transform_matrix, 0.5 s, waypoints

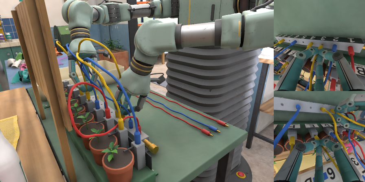R 652 5 146, 16 39 -91, 37 83 42, 0, tips 0 -7 147, 7 3 148, -8 3 147. L 577 98 77, 17 -39 -91, -38 82 -42, 0, tips 0 6 146, 8 -4 147, -8 -4 147. Base. Camera 826 552 348, -51 -77 -38, -82 57 -5
right matrix: -0.915 0.369 0.164 0.652 0.403 0.829 0.387 0.005 0.007 0.420 -0.907 0.146; gripper: 0.000; thumb: 0.000 -0.007 0.147; index: 0.007 0.003 0.148; middle: -0.008 0.003 0.147
left matrix: -0.910 -0.375 0.174 0.577 -0.414 0.824 -0.387 0.098 0.001 -0.424 -0.906 0.077; gripper: 0.000; thumb: 0.000 0.006 0.146; index: 0.008 -0.004 0.147; middle: -0.008 -0.004 0.147
base: 0.000 0.000 0.000

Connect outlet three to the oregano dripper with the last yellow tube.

right matrix: -0.915 0.369 0.164 0.647 0.404 0.829 0.387 -0.001 0.007 0.420 -0.907 0.133; thumb: 0.000 -0.002 0.144; index: -0.002 -0.001 0.142; middle: 0.002 -0.001 0.142
left matrix: -0.910 -0.376 0.176 0.574 -0.416 0.824 -0.385 0.098 0.000 -0.424 -0.906 0.063; thumb: 0.000 0.000 0.144; index: -0.001 0.000 0.142; middle: 0.000 0.000 0.143
